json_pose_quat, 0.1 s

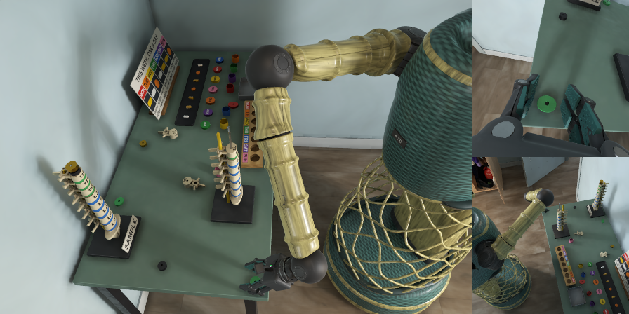R 711 172 35, 55 -33 -77, -51 -86 1, 52. Base. Camera 800 554 1063, -13 -63 -77, -96 28 -7
{"arm": {"position": [0.711, 0.172, 0.035], "rotation": [0.094, 0.906, -0.248, 0.329], "gripper": 0.052}, "base": [0.000, 0.000, 0.000]}

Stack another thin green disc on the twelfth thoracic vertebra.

{"arm": {"position": [0.711, 0.171, 0.031]}}
